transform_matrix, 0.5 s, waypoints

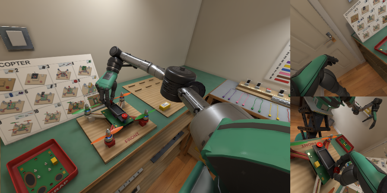R 558 -309 967, -1 1 -100, -40 91 1, 16, tips 15 31 124, 24 63 126, 6 61 125, -10 43 56, -22 42 51. L 432 286 1086, 1 0 -100, -100 1 -1, 96, tips 15 12 123, 21 -106 124, 4 -106 125, -13 -107 122, -28 -104 102. Base. Head -46 26. Camera 128 -66 1302, 56 -64 -52, -71 -70 10
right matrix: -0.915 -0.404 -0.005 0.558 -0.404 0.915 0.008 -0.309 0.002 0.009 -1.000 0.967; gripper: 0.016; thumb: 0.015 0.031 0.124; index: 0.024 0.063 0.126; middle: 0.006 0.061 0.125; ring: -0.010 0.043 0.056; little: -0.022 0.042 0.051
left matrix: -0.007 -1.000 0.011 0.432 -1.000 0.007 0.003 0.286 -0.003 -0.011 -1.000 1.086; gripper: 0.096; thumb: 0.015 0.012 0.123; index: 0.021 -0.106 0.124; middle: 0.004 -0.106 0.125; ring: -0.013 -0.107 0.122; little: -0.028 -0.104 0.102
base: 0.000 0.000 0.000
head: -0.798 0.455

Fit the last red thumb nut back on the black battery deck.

right matrix: -0.987 0.160 -0.011 0.558 0.160 0.987 0.005 -0.308 0.012 0.003 -1.000 0.965; gripper: 0.001; thumb: 0.018 0.053 0.117; index: 0.021 0.048 0.121; middle: 0.006 0.055 0.122; ring: -0.010 0.043 0.055
head: -0.796 0.455
